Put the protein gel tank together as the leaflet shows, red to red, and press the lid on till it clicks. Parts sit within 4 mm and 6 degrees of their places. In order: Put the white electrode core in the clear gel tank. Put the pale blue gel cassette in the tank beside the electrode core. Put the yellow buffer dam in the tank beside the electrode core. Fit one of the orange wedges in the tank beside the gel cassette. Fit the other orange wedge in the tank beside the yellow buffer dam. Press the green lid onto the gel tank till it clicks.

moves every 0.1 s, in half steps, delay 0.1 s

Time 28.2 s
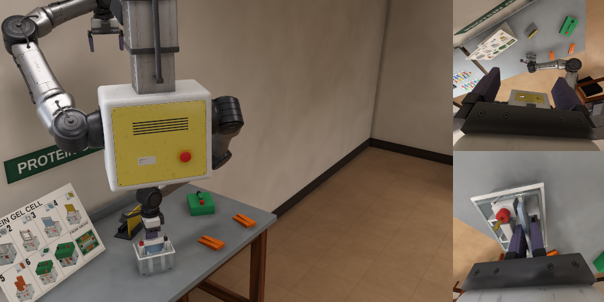C522 R432743616501600498464502593012e491676669 L391576673500600501594500533094e339555614

R496436507500504500500
R491442519500520500524
R481456537501542498500
R476472548501558498500e512494505
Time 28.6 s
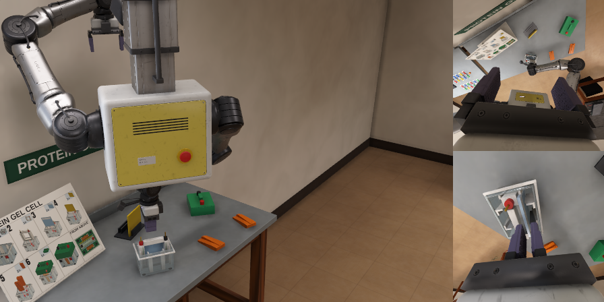C522 R430729619500600498474502597014e492672673 L391576673500600501594500533094e339555614

R473480553501564498500
R471486554501566498500
R473488553500568500500
R473488553502568501500
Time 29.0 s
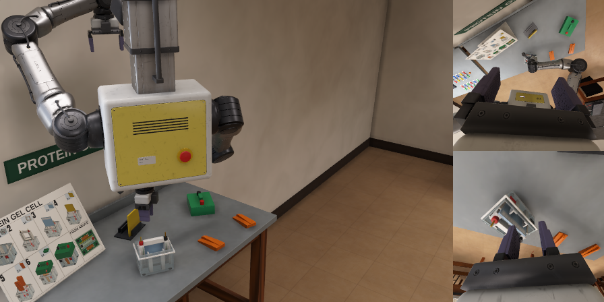C522 R424725631501600498523501597036e494672672 L391576673500600501594500533094e339555615

R473488553503566500500
R473490553501566498500e498506496
R471492554500566500500e495504496
R471494554502566501500e492508493
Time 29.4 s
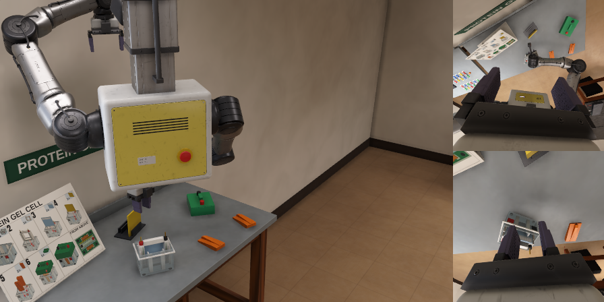C522 R418722642501600499568500574036e494674671 L391576673500600501594500533094e339555614

R473496553503566500500e491510492
R473498553503566500500
R471498554502566501500
R473498553502566501500
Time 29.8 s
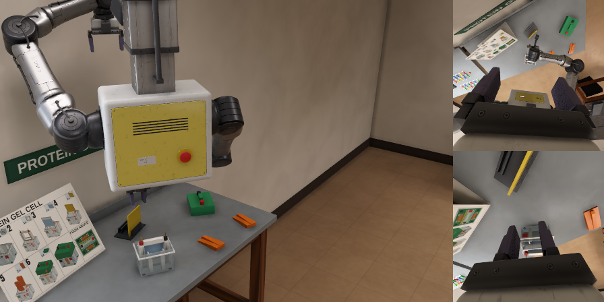C522 R413722653501600500593500537036e493676670 L391576673500600501594500533094e339555614

R473500553500566500500
R474508551502562501500
R475520547502558501500e479506490
R483530535502544501500
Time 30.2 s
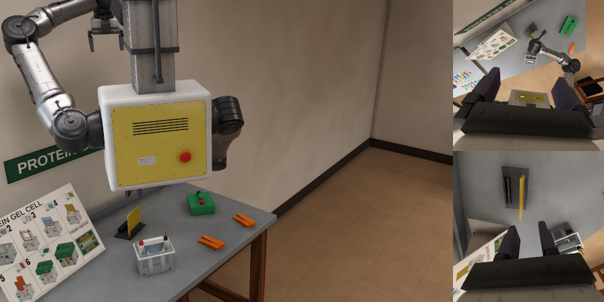C522 R407722665500600500599500489036e488678667 L391576673500600501594500533094e339555614

R490534521502522501500
R498528506500508500500
hold
hold
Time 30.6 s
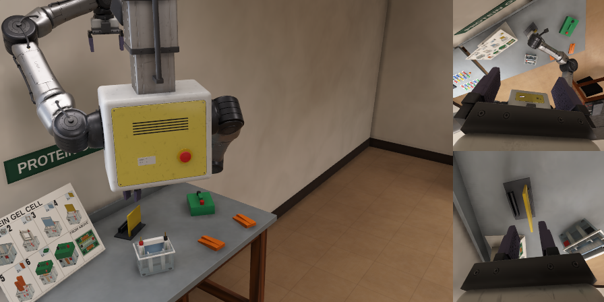C522 R404729670500600500595500467036e486680665 L391576672500600501594500533094e339555614

hold
hold
R500522500500498500495
R500544500
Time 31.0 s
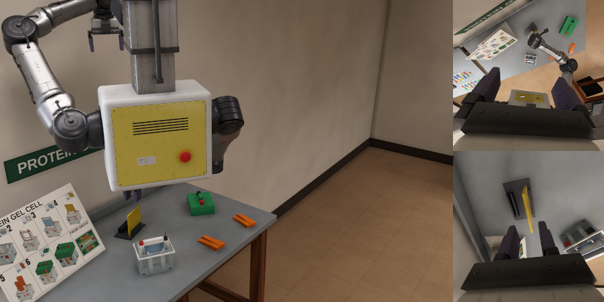C522 R404729670500600500595500467036e486680665 L391576673500600501594500533094e339555614

R500552497
R498550499
R499542502502500501495
R500534500502500501495
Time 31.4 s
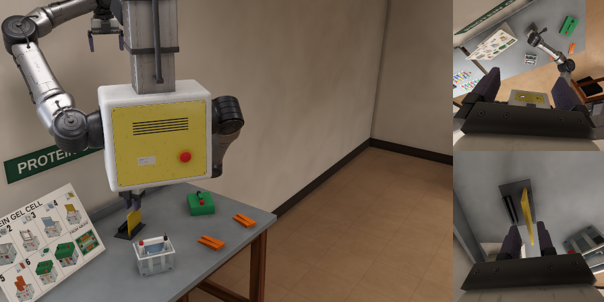C522 R404741670500600500595500468029e485683661 L391576673500600501594500533094e339555614

R501518498500500500495
R500506500500500500495
R499502502500500500495
R500500500500500500495
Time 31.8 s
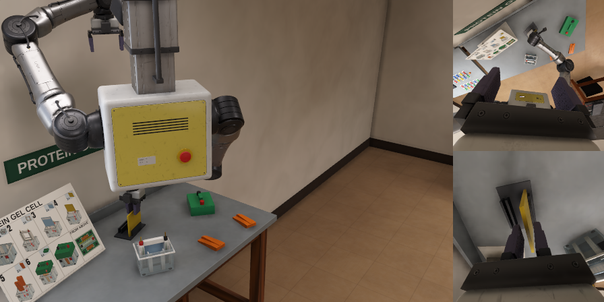C522 R404744670500600500595500468019e484684660 L391576673500600501594500533094e339555614

R500500500500500500495
R502500501500500500495
R500500500500500500496
R500500500500500500497
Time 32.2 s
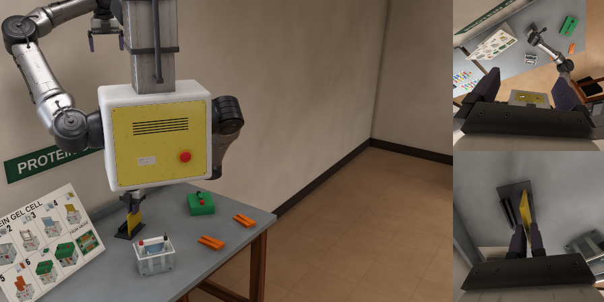C522 R404744670500600500595500468009e484684660 L391576673500600501594500533094e339555614

R500500500500500500497
hold
R500500500500500500497
hold
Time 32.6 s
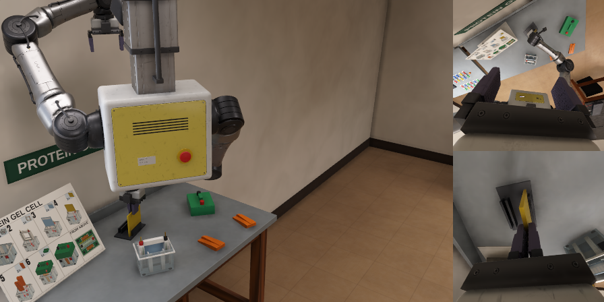C522 R404744670500600500595500468005e484684660 L391576673500600501594500533094e339555614

hold
R500500500500500500505
hold
R500488500
R500466500
R500442500500498500500e507482522
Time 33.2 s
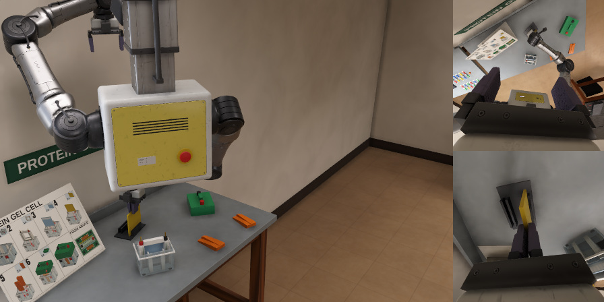C522 R404742669500600500595500468005e484684660 L391576672500600501594500533094e339555614

R501426498500496500500e508476528
R501420490501486498500
R498422475500468497500
R499430462500452497500
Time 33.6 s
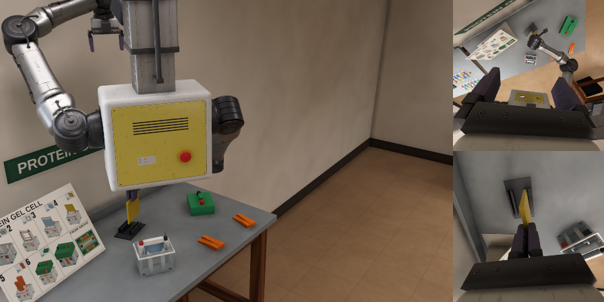C522 R404726668500600501597500476005e486679665 L391576673500600501594500533094e339555614

R500442455500442497500
R501456450501438496500
R499466449501434496500e484474518
R503470447500432497500e484474518
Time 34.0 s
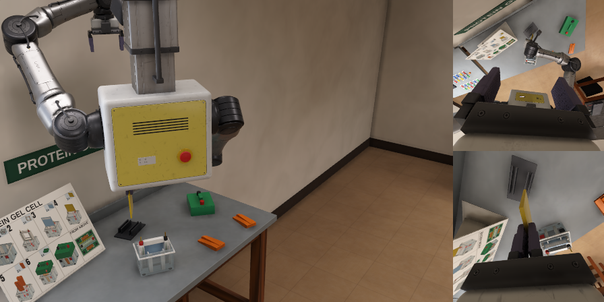C522 R404714658502600502598498520005e484675669 L391576673500600501594500533094e339555614

R509474444500434497500e487478515
R517478438500434494500
R524480436500434494500
R531484434498434496500
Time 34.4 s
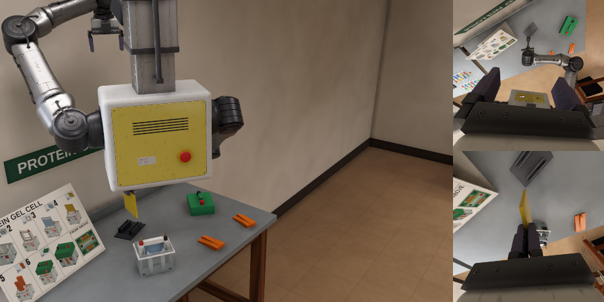C522 R407709645503600504575495566005e481670673 L391576673500600501594500533094e339555614

R538488432498434496500e494484510
R545492427498432493500e484464521
R553494424498434493500e481464518
R560496422498434493500e483482507
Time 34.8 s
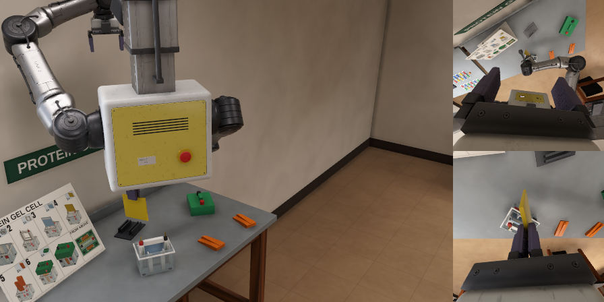C522 R416706629505600505532493594005e479665676 L391576673500600501594500533094e339555614

R564500418497434495500e481496497
R561500421497436495500e475500492
R556500427498440493500e461490493
R547504440498452493500e453478496
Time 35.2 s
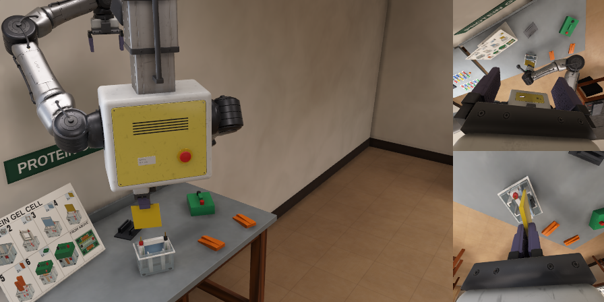C522 R429706612506600506483495598005e475663676 L391576673500600501594500533094e339555615

R528514461498468496500e467488495
R514516481498484499500e487500494
R505508491
R501502498
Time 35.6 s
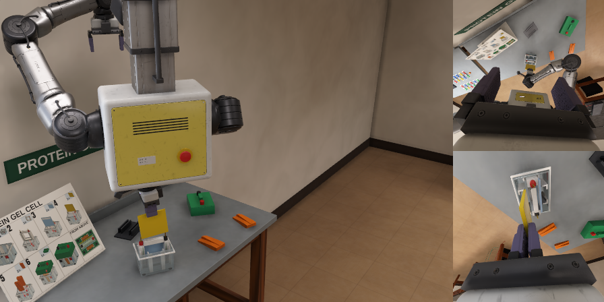C522 R435709605507599507463496593005e468660675 L391576672500600501594500533094e339555615

hold
hold
R499514502
R499528502498502499500
R500534500
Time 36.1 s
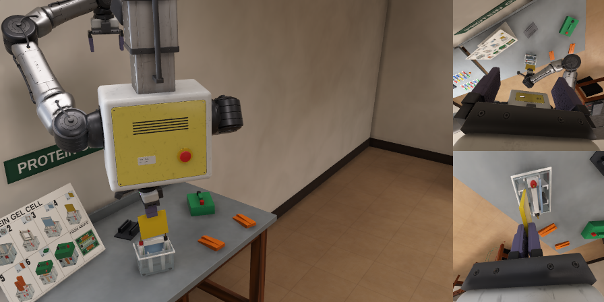C522 R435711605507600507463497593005e469662674 L391576673500600501594500533094e339555614

R500532500
R499530502
R499528502
R500524500
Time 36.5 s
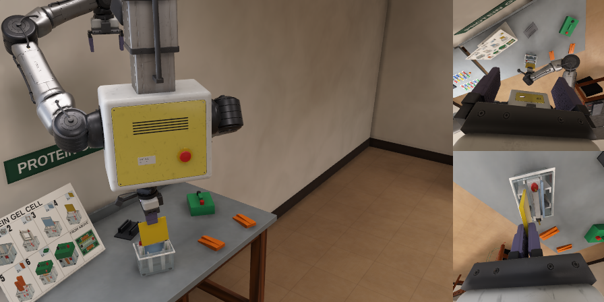C522 R435717605508600506464497593005e471664673 L391576673500600501594500533094e339555614

R500518500
R497514500
R496512499
R494510498
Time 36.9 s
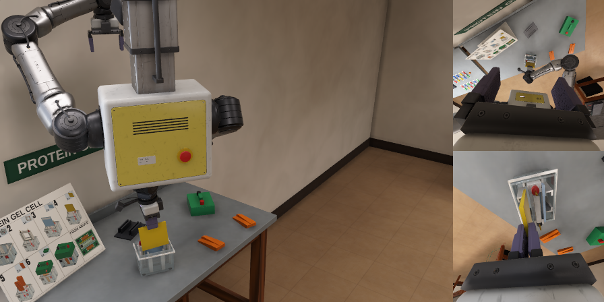C522 R435722605508600506464497593005e472666672 L391576673500600501594500533094e339555614

R494510498
R498510499500500503500
R503512503498500506500
R507516504496500510500
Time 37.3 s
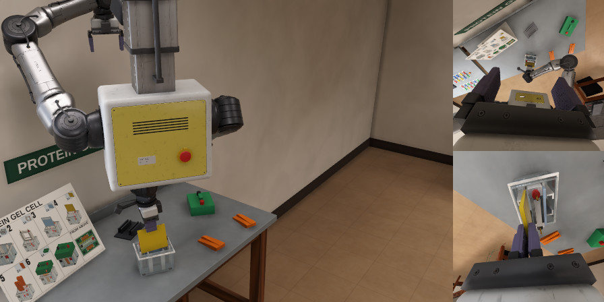C522 R434724605507600506464497593005e472667671 L391576673500600501594500533094e339555614

R509520505495498512500
R509530502496498507500
R507540504498500506500
R503550503
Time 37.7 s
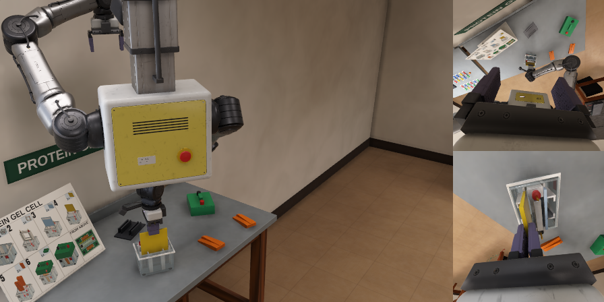C522 R436729606500600503463497593005e477668673 L391576673500600501594500533094e339555614

R502552501e505516491
R499546502
R500534500
R502522501
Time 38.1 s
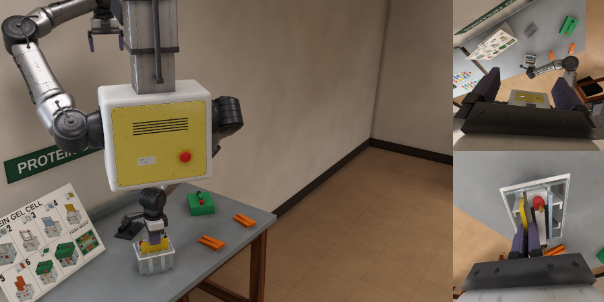C522 R436740606499600503463497593005e480672671 L391576673500600501594500533094e339555614

R500514500
R500508500
hold
hold
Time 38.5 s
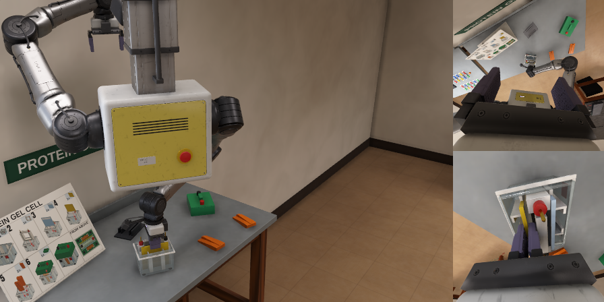C522 R436743606499600503463497593005e480673670 L391576673500600501594500533094e339555614

R500500500500500500510
R500500500500500500507
hold
hold
hold
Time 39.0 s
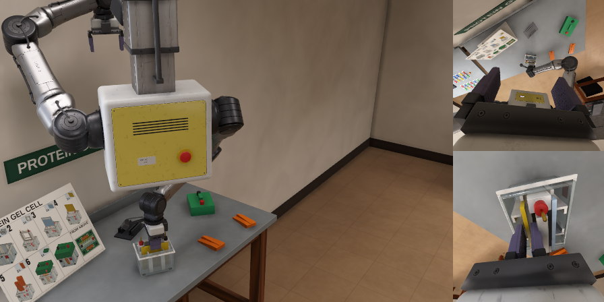C522 R436743606499600503463497593012e480673670 L391576672500600501594500533094e339555614

hold
R500488500
R500466500
R500446500
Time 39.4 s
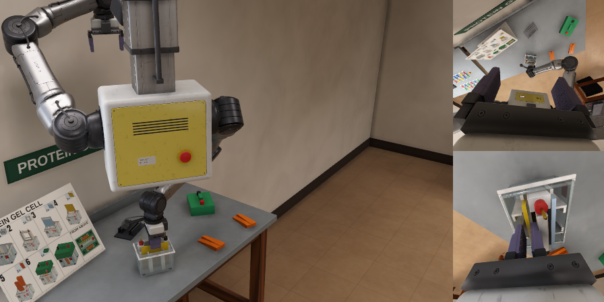C522 R436741606499600503463497593012e480673670 L391576673500600501594500533094e339555614

R500436500500498500500
R502436513505488504540e486460525
R502440531511472509540
R502456552516456512540
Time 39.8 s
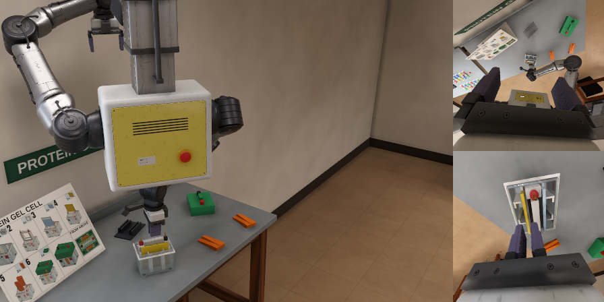C522 R436728608496600505457494590012e479667674 L391576672500600501594500533094e339555614

R502478565521446513540
R502492571526442512540e515444534
R505498571529442512540e544470525
R513502567531442511536e569490518
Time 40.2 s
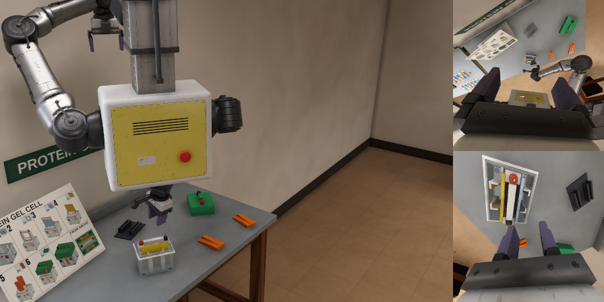C522 R437723624480596519424472558047e482652683 L391576673500600501594500533094e339555614

R524506561535442509500e583504511
R536510553537444506500e591512502
R550514540540446503500e597518495
R565518532543446503500e610522487
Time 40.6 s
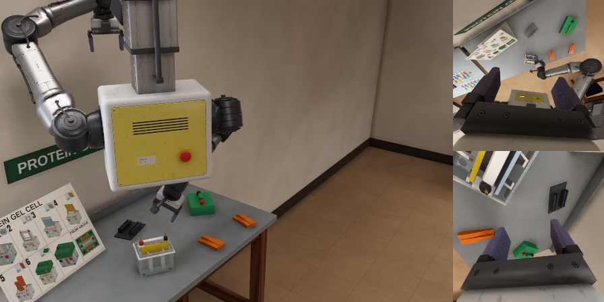C522 R443725635466589531410459518074e496653685 L391575673500600501594500533094e339555614

R578524523544448501500e620522477
R589526516544452498500e628518466
R594528508544456498500e634516452
R598530500545460497500e633514441
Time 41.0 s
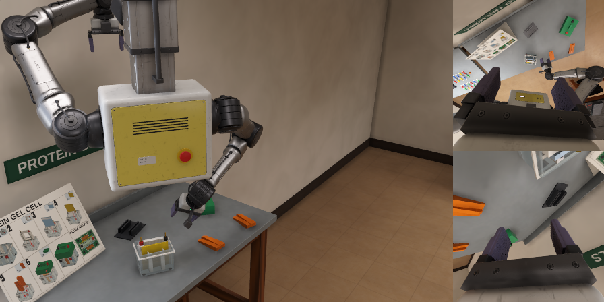C522 R461730639452577542412462470074e522657680 L391576673500600501594500533094e339555614

R599530496544464496500e628506431
R599530496542468494500e621498425
R600530494542468494500e608492422
R592534495542472494500e588494426
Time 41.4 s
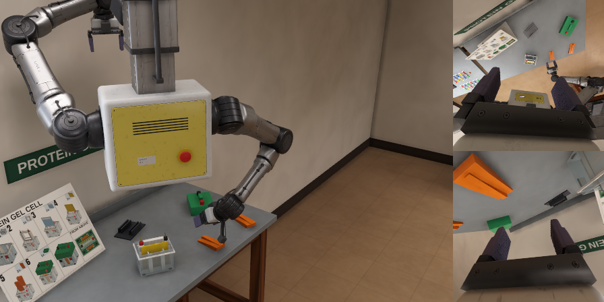C522 R483737639443564551424481438074e550658666 L391576673500600501594500533094e339555614

R578542496536478495500e562504432
R552546498524484497500e536514446
R525544498513492498500e516520463
R507530501e504518480
